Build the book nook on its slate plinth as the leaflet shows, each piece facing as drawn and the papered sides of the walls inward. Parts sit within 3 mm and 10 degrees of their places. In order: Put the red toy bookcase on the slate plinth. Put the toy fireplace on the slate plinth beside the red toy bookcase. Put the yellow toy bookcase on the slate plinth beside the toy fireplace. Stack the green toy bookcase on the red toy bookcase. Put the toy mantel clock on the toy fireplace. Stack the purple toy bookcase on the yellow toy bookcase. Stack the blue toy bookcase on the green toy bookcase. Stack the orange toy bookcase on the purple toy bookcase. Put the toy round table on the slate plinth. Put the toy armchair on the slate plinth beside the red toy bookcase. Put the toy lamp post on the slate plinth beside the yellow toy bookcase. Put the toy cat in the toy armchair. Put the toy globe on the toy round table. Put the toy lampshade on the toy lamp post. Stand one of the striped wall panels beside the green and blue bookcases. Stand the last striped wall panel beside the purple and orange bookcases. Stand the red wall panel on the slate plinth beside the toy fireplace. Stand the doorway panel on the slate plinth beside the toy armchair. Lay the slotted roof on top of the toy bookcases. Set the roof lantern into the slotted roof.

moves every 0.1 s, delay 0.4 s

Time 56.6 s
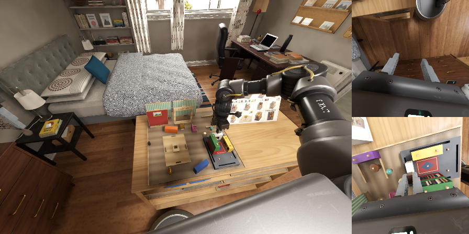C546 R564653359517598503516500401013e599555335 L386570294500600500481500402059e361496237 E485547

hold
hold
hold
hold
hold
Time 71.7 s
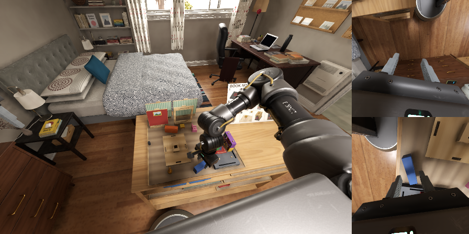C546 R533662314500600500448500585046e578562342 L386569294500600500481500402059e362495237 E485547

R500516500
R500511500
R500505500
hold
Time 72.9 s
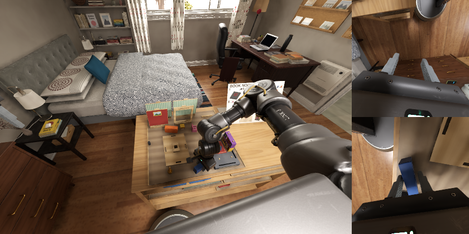C546 R533674314500600500446500584032e578573340 L386569294500600500481500402059e362495237 E485547

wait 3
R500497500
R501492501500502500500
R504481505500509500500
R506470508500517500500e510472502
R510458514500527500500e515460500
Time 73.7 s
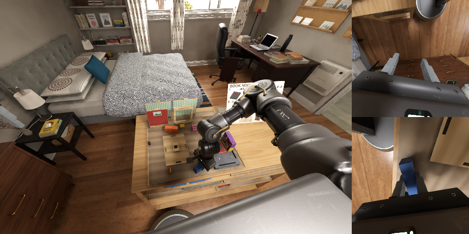C546 R533674314500600500446500584025e578573340 L386569294500600500481500402059e362495237 E485547

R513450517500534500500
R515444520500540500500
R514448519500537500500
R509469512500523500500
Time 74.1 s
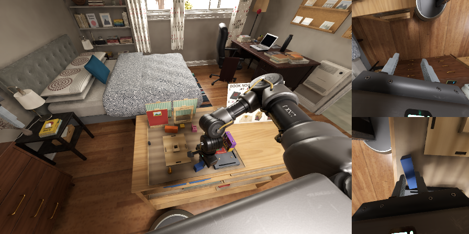C546 R535663317500600500466500594022e582563340 L386570294500600500481500402059e362495237 E485547

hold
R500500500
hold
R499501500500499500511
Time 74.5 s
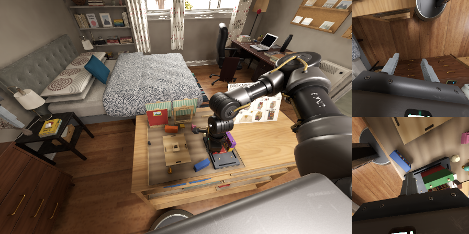C546 R540645324499600501510499600000e591548338 L386569294500600500481500402059e362495237 E485547

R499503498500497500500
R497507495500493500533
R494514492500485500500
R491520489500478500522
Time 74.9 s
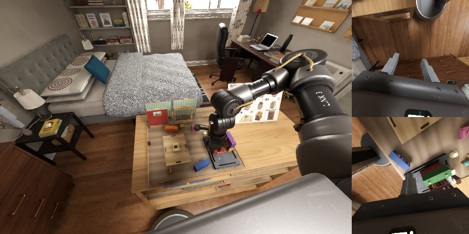C546 R540644324500600501512499599000e593546337 L386569294500600500481500402059e362495237 E485547

R489526487500473499500
R488528485500471499500
R490526487500476500500
R493522490500482500500
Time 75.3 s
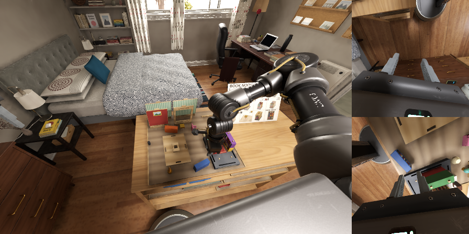C546 R538648322499600500498499600040e590549338 L386569294500600500481500402059e362495237 E485547

R497516495500490500500
R499509498501495500500
R500504499
hold
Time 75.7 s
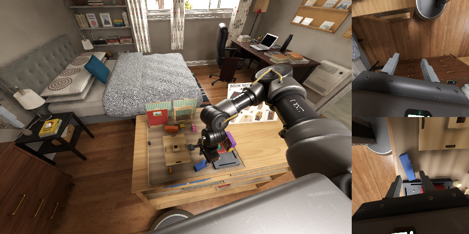C546 R534660316500600500460500592047e581561341 L386569294500600500481500402059e362495237 E485547

R500500500
hold
hold
R500503500e500500501
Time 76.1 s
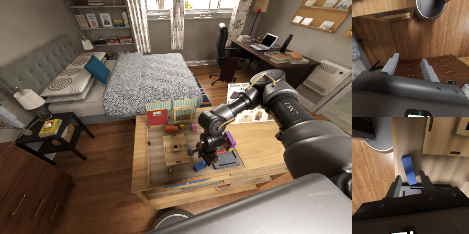C546 R534662316500600501456499590047e580564341 L386569294500600500481500402059e362495237 E485547

R500507500e499504500
R500513499e500509500
R500518499e500514499
R500522500e502518498
R500521500e502517498
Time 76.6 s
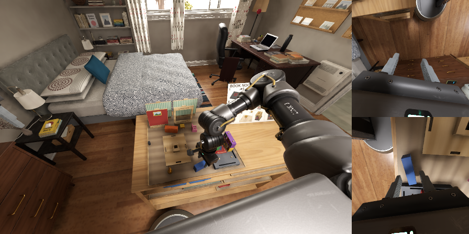C546 R534663316500600501456499590047e580564341 L386569294500600500481500402059e362495237 E485547

R501516500500501501500e502512497
R501511500
hold
hold
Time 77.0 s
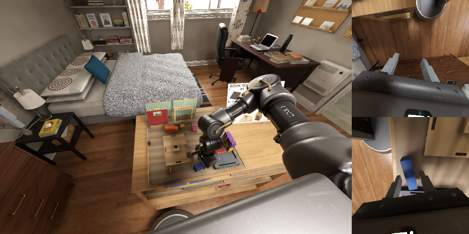C546 R534669316500600501456499590047e580569340 L386569294500600500481500402059e362495237 E485547

hold
R499500500500500500460
R499500500500500500460
R500500500500500500460
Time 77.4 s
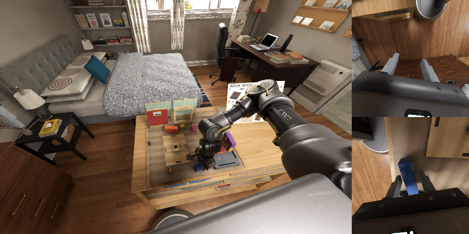C546 R534674316500600501457499590047e580572340 L386569294500600500481500402059e362495237 E485547

R500500499500500500460
R500500499500500500470
R500500500
hold
hold
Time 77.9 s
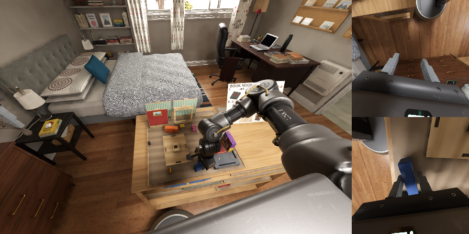C546 R533674316500600501457499590030e580573340 L386569294500600500481500402059e362495237 E485547

R501497500
R501492501500502500500
R503482504500508500500
R506471508500515500500
R509458513500525500500
R513449516499532500500
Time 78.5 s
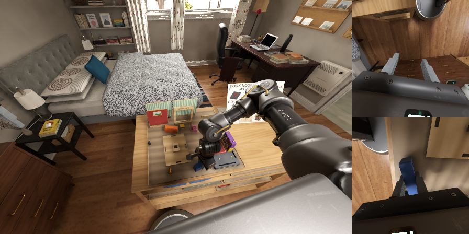C546 R534673316500600501457499590025e580572340 L386569294500600500481500402059e362495237 E485547

R515443519499538500500
R516443520499540500500e526449489
R516450521500541500500
R516460521500541500500
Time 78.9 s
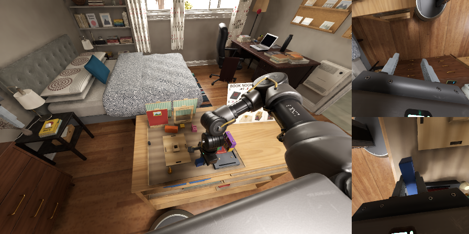C546 R536663318500600501476499597025e584564340 L386569294500600500481500402059e362495237 E485547

R515475521500541500500
R515489522500541500500
R516500522499541500500
R516507522500540500500e511504494
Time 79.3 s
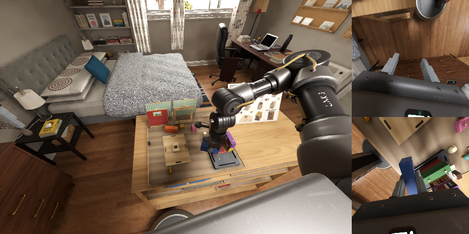C546 R543639328499600501537500593025e598542334 L386570294500600500481500402059e362495237 E485547

R514511520500537500500
R512511517500532500500
R509512512500524500500
R506512508501516500500
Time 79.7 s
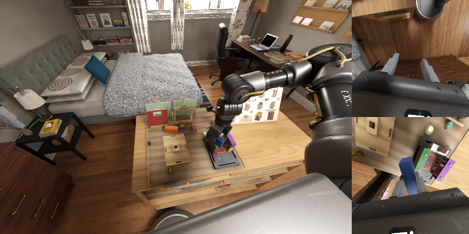C546 R549635336499600500582501558025e605542331 L386570294500600500481500402059e362496237 E485547

R503511504501508500500
R501507501500503500500
R500503500
hold
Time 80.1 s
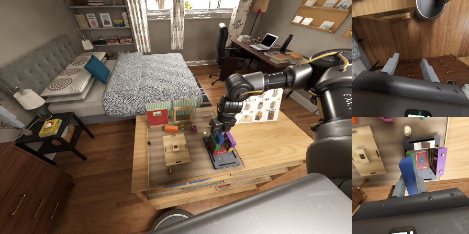C546 R553639342499600500597500523025e607544330 L386569294500600500481500402059e362495237 E485547

hold
R500500499
hold
hold
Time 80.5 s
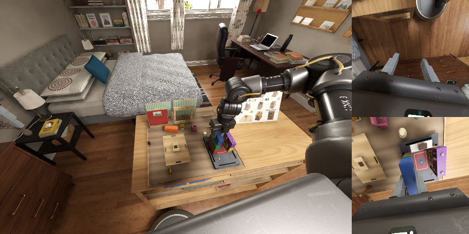C546 R554642343500600500599500516025e607546330 L386569294500600500481500402059e362495237 E485547

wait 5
R500501500
R500503499
R499504499500499500500
R499505499
R500505500
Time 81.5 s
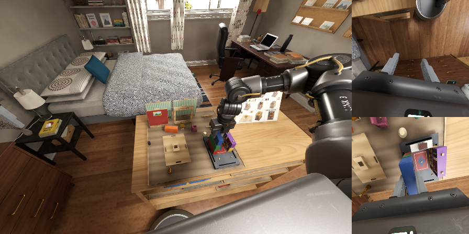C546 R554643343500600500599500516025e607546330 L386569294500600500481500402059e362495237 E485547

R500505500
R500505500
R500504500
hold
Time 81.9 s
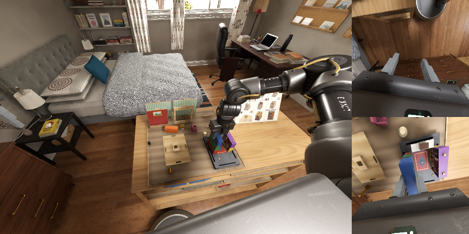C546 R554644343500600500599500517025e607547330 L386569294500600500481500402059e362495237 E485547

R500501500
hold
hold
R500501500501500500515
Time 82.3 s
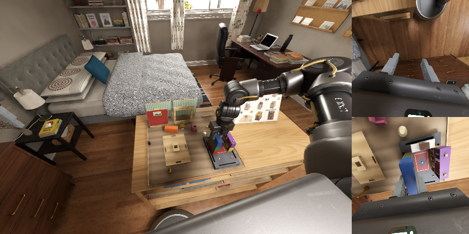C546 R554646343500600500599500517025e606549331 L386569294500600500481500402059e362495237 E485547

R500500500
hold
R500500500500500500500
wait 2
R500498500
